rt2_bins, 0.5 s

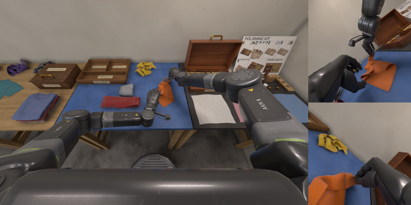R 711 -130 66, 41 6 -91, 90 13 42, 0, tips 13 39 126, 21 50 126, 5 53 128, -12 47 122, -28 48 110. L 501 -24 71, 64 -14 -76, -74 16 -65, 33, tips 15 -23 124, 21 -71 125, 4 -71 125, -13 -71 121, -28 -74 109. Base. Head 0 54. Camera 68 -1 624, 58 0 -82, 0 -100 0

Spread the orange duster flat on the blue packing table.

0 128 127 127 128 130 142 255 128 128 128 128 128 128 128 128 128 128 128 128 128 128 128 148 111 107 127 118 147 165 128 128 128 128 128 128 128 128 128 128 128 128 128 128 128 128 128 128 128 128
